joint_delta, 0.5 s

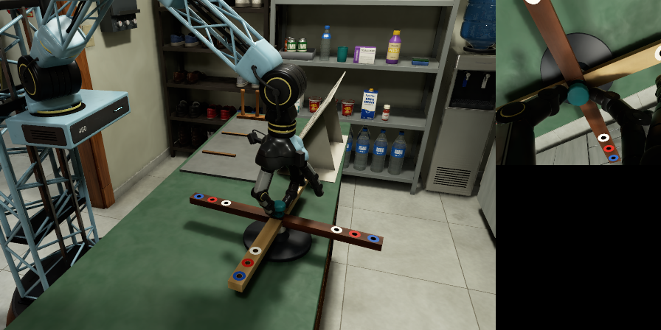R joints 26 46 14 83 -12 52 -61, 797 -230 110, 0 1 -100, 62 78 0, 28, tips 0 -27 176, 30 111 167, 0 24 178, -30 110 169. Torso joints 485. Base. Camera 883 -958 574, -19 87 -45, 98 21 0

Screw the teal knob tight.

R416495367496622497967485t500509497i500486508m500485495r500491505 B500500500
